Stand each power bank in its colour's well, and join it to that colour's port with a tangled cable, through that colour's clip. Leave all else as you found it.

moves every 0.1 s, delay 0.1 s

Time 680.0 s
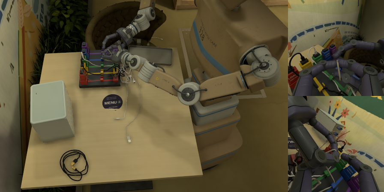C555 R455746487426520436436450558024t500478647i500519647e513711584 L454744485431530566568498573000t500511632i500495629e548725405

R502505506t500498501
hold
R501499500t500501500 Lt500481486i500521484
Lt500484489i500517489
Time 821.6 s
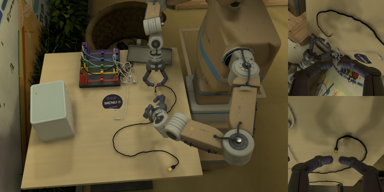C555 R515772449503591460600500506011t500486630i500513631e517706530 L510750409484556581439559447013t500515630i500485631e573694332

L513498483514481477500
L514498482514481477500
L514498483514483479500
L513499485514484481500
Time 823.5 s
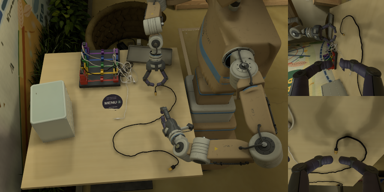C555 R515772450503591460600500507011t500486630i500513631e517706531 L519749396471537588512593465013t500515630i500485631e593693330

R502513502500503500500t500502500i500497499
R501516502499503500500t500499501i500501501
R501515502
R501511502500501501500
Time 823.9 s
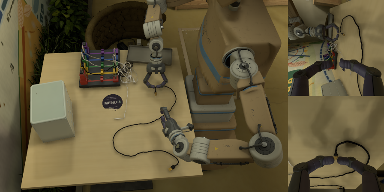C555 R516778450502591459600500503006t500488629i500510629e517710531 L519749396471537588512593465013t500515630i500485631e593693330

R501507501
R501504500500500500500 L501499501
hold
hold
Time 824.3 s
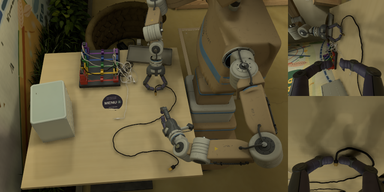C555 R515782450501591459600500502009t500487630i500512630e518712532 L519749396471537588512593465013t500515630i500485631e593693330

R501500501t500500501
hold
Rt500504501i500496501
hold
Rt500504500i500495500
Rt500503500i500495500
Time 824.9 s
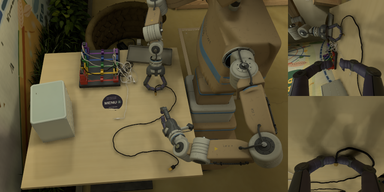C555 R515782450501591459600500502002t500491630i500509630e518712532 L519749396471537588512593465013t500515630i500485631e593693330

Rt500503500i500495500
Rt500502499i500495498
Ri500495497
Rt500503498i500494497
hold
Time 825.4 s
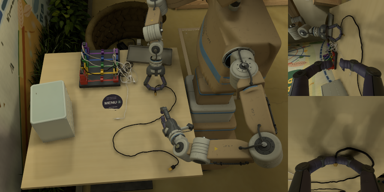C555 R515782450501591459600500502000t500492630i500507631e518712532 L519749396471537588512593465013t500515630i500485631e593693330

hold
L500499508500502500500t500502500i500498500
Rt500504498i500493496 L499500517501505500500
R501498501 L498501528502508500500
R501495501t500505497i500491495 L498502538503510500500
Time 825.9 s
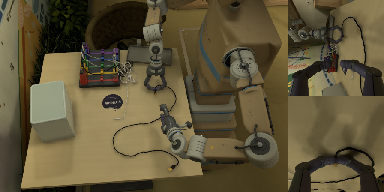C555 R515782450501591459600500502000t500492630i500507630e518712532 L519750399474537589510593465016t500516630i500484631e590694330

R501489501i500490495 L498503545504513501500
R502482501t500506496i500490494 L497503550504514501500e453511508
R503474503497501500500t500507496i500489493 L497505552504514501500e450511513
R505469505493502500500i500488492 L498505550504512501500e452514517
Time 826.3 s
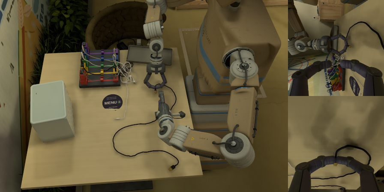C555 R516777450501591459600500502000t500492630i500507631e517710532 L518752421494531595503595469017t500517630i500483631e573698333

R507468508488503500500t500508495i500487492 L500506547504509501500e462515517
R509469510485504500500 L501506542502506501500e468514517
R508475510486504500500t500509494i500486491 L501505531501503500500
R507485507489503499500t500510494i500485490 L501504519
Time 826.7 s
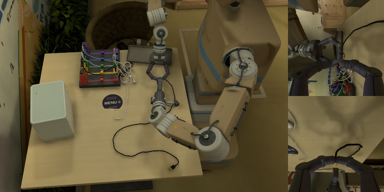C555 R518763453497582443600501496000t500492630i500507631e516710544 L518755440506526596498597474017t500517630i500483631e556704340

R504492504494502499500t500510493i500484489 L501501509
Rt500511493 L501499503
Ri500483488
Rt500511492i500482487
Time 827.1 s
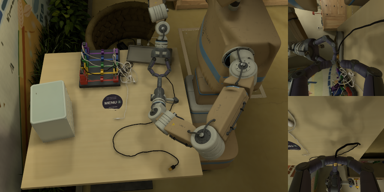C555 R519761454496578437600500494000t500492630i500507631e517713551 L519756444506526596499597474017t500517630i500483631e553706343

R501499500t500512491i500481486 L501499501500500499500t500499500i500501500
R501497498503499500500 L501499501499498493500t500497499i500504498
R501494496506500500500 L501499500499496487500t500499500i500501500
R501491493509500500500 L501498500500497490500t500497499i500505498
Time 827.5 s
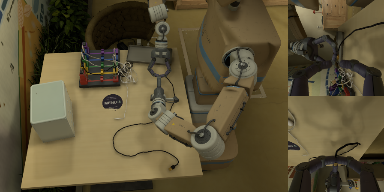C555 R519760453497580439600500494000t500492630i500507631e517712549 L519756444506526596506596474013t500515629i500485630e553706343

R501491491509500500500e495471471 Lt500500501i500499501
R500492489506500500500e497474477 Li500499501
R500494489e499484485
R501496491
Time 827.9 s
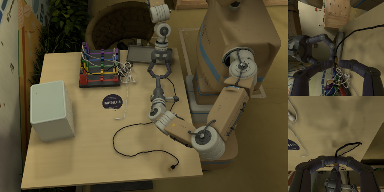C555 R519757449497585448600500494000t500492630i500507631e515701538 L519756444506526597513596474013t500515630i500486630e553707342

R501497494
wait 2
R501498501 L501499501
hold
Lt500495500i500505500
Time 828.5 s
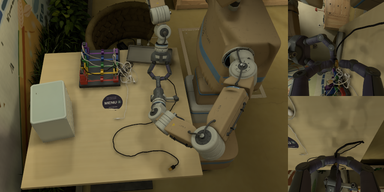C555 R519757446497585448600500494000t500492630i500507631e515699535 L519756444506526596513596474013t500515630i500485631e553707342

hold
Li500505500
Lt500501500i500505500
Li500505500
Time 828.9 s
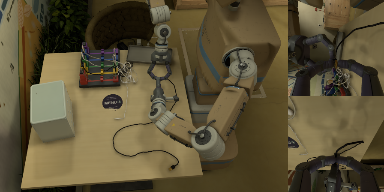C555 R519757446497585448600500494000t500492630i500507631e515699535 L519756444506526596513596474005t500511630i500489631e553707342

Lt500492495i500513492
Lt500483488i500523481
Lt500477481i500530469
Rt500514489i500479484 Lt500479483i500530470
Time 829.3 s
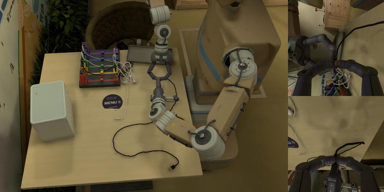C555 R519757446497585448600500494000t500492631i500507631e515699535 L519756444506526597513596474001t500509629i500492630e553707342

Rt500513490i500481486 Lt500478483i500532470
hold
Li500532469
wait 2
Rt500507496i500490494
Rt500500499i500499500
Rt500498500i500502500
Rt500495500i500505500
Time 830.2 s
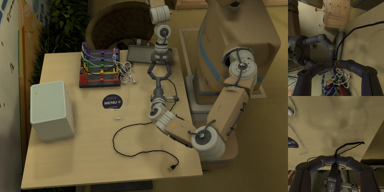C555 R519757446497585448600500494000t500491631i500507631e515699535 L519756444506526597513596474001t500509629i500491631e553707342

Rt500492500i500510500
Ri500508500
hold
hold
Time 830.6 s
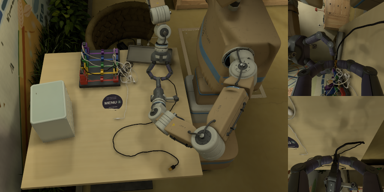C555 R519757446497585448600500494013t500484631i500514631e515699535 L519756444506526596513596474001t500509629i500491631e553707342

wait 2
R501497503
R501493505
R501490506 Lt500479483i500533467
R501489507
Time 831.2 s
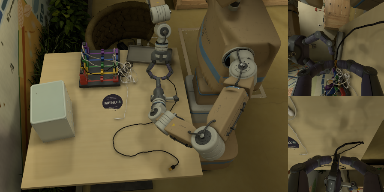C555 R519755447497585448600500494016t500483631i500516631e515698536 L519756444506526596513596474001t500509629i500491631e553707342

R501491506e499490504
R501495503
R501498501
hold
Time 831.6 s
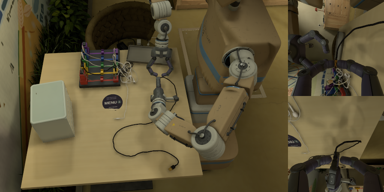C555 R519753449497585448600500494016t500483631i500516631e514695538 L519756444506526596513596474001t500509629i500491631e553707342

hold
Rt500498502i500502502
Rt500486511i500514511
Rt500467517i500535517
Rt500452513i500547513
Rt500462505i500543505
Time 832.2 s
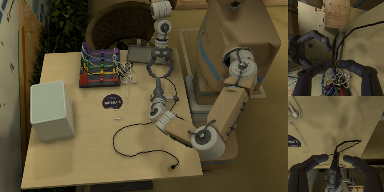C555 R519752449497585448600500494045t500468642i500530642e514695538 L519756444506526596513596474001t500509629i500491631e553707342

Rt500474498i500527499
Rt500489498
hold
hold
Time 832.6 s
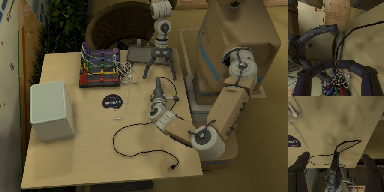C555 R519752449497585448600500494126t500427647i500573647e514695538 L519756444506526596513596474001t500509629i500491631e553707342

Rt500510500i500484500
Rt500522505i500470503
Rt500536506i500452501
Rt500535503i500459498
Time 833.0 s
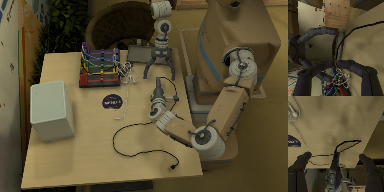C555 R519752449497585448600500494107t500436648i500559648e514695538 L519756444506526596513596474001t500509629i500491631e553707342

Rt500525500
Rt500516497
Rt500513495
Lt500479484i500533466
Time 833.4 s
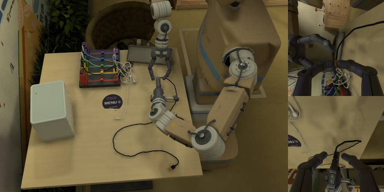C555 R519752449497585448600500494031t500472651i500520647e514695538 L519756444506526596513596474001t500509629i500491631e553707342

hold
Rt500502499
hold
hold
R500499498499500497500t500501500i500499500
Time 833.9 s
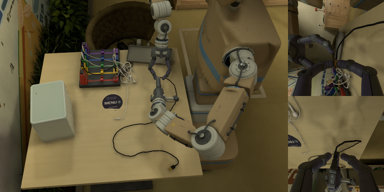C555 R519752449497585448600500494020t500481646i500518647e514695538 L519756444506526596513596474001t500509629i500491631e553707342

R499500494499499494500
R499501491499498492500i500499500
R499502490498498492500
R500503492498498494500
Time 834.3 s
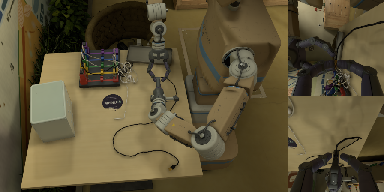C555 R518753446506584447599490496019t500482646i500518647e514696536 L519756444506526596513596474001t500509629i500491631e553707342

R501503496499499497500
hold
hold
hold
R501500502496501500500t500506500i500495500
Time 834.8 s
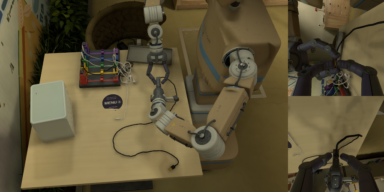C555 R518754444510583446599486498019t500482646i500517647e515698535 L519756444506526596513596474001t500509629i500491631e553707342

R502501503492502500500
R501501503492501500500t500506500i500495500
R501500502494500500500t500506500i500495500
Rt500502499i500499499
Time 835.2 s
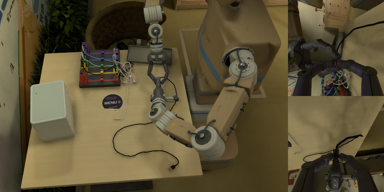C555 R518755444509579439599486497010t500487647i500513647e515703540 L519756444506526596513596474001t500509629i500491631e553707342

Rt500516492i500477489
Rt500529481i500459471
Rt500538472i500450456
Ri500451457
hold
Rt500536474 Lt500480485i500533465
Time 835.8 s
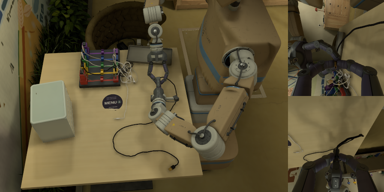C555 R518755444509577437599486498004t500491645i500512646e515704542 L519756444506526596513596474001t500509629i500491631e553707342

hold
Lt500484489i500528475
Lt500494497i500512493
Lt500501500i500499500
Lt500503500i500497500
Lt500505500i500495500
Lt500510500i500492499
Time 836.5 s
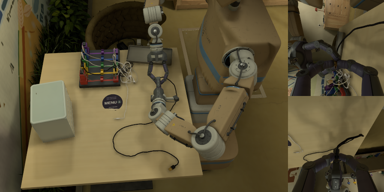C555 R518755444509577437599486498004t500491645i500511646e515704542 L519756444506526596513596474005t500510629i500489631e553707342

Lt500510501
Li500496499
Lt500500501i500499500
Lt500498500
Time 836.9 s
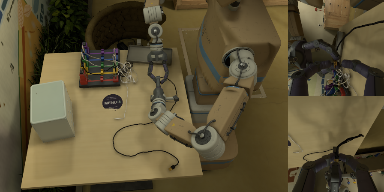C555 R519755444509577437599486498004t500491645i500511645e515704542 L518756444506526596513596474020t500520630i500483630e553707342

Lt500497500
L501498500
L501498497
R501499503 L501496490
R501500506 L500494483
R500500513502500501500 L497491480499498498500
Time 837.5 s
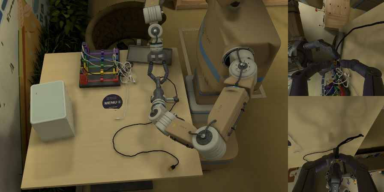C555 R518755444509577437599486498004t500491645i500511645e515704542 L519755441506526596513596474018t500517630i500483631e555706341

R499500519506500503500 L493488482499495494500
R496497525514500506500 L487486492499490487500
R492495531521500507500e497458486 L481485501500485482500
R490495537522504506500e499447489 L476483509500481478500
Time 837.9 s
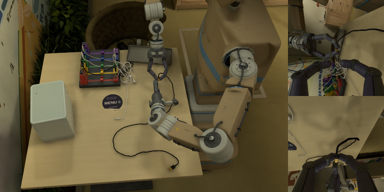C555 R517755452506583445600491496004t500491645i500511645e514700543 L515751434501527596525593474018t500517630i500483631e559703338

R488496542520510505500e502449497 L474483514501479476500
R487497545515515502500e504459508 L476486518503478476500
R486499548510519499500e505471517 L478489521504477475500
R487501549507522498500e505478524 L480495525506477476500
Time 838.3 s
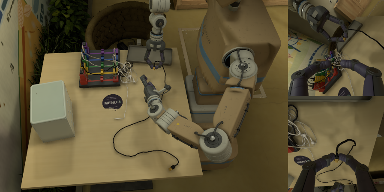C555 R512755470495595471598499482004t500491645i500511645e515679543 L503745440482529594561578488018t500517630i500483631e558703339

R487501548507523497500e505484523 L483500528507477477500
R485500547506523498500e505490523 L485503530509477477500
R483500545505524498500e506490522 L485505531511477478500
R479500542504526498500e506492520 L486505532512477479500e476519524
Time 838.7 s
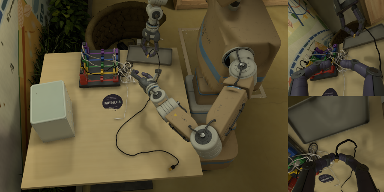C555 R506756491491598483586499449004t500491645i500511645e518672555 L494745451461531587584550519018t500517630i500483631e551708344

R473500540503529499500e505498520 L486505532512477480500e475521529
R470499538501531500500e504502518 L486505531513478482500e477523531
R468499536500530501500e504500514 L487505529513479484500
R466498528499526504500e504495508 L491504521510484488500
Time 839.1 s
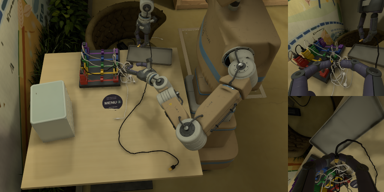C555 R495756510487599491557500418004t500491645i500511645e520670564 L487747465443531577582517554018t500517630i500483631e541717356

R463497519498521507500 L496502514507490492500
R460498510497515510500 L499501507504495496500
R459499503496511513500
R461500497497508514500 L501499500
